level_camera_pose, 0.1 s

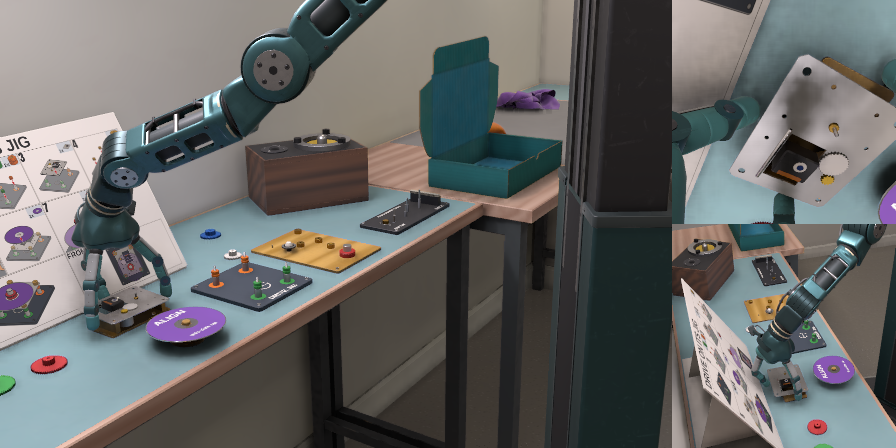R -363 515 1181, 0 100 0, 78 0 -63, 108, tips 0 -28 152, 68 39 153, -70 40 153. Base. Camera 543, -1 32 95, 100 3 0
R409629545500600500578500437108t500500500i500500500m500500500 B500500500

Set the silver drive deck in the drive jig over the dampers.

R410631544500600500578500437107m501500500
